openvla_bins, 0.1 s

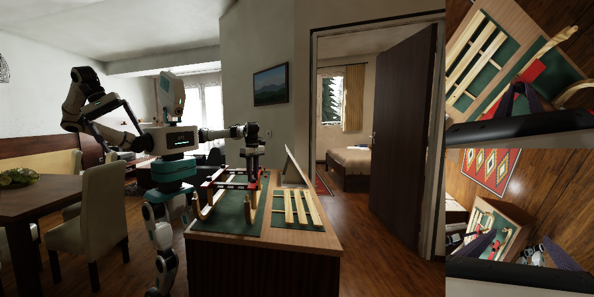R -367 -28 758, 46 87 18, -88 47 -3, 128. L 156 155 1048, 5 99 14, -82 12 -56, 30. Base. Camera 504, -5 -99 -14

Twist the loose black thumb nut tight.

128 128 128 128 128 128 255 128 128 128 128 129 128 83 128 128 128
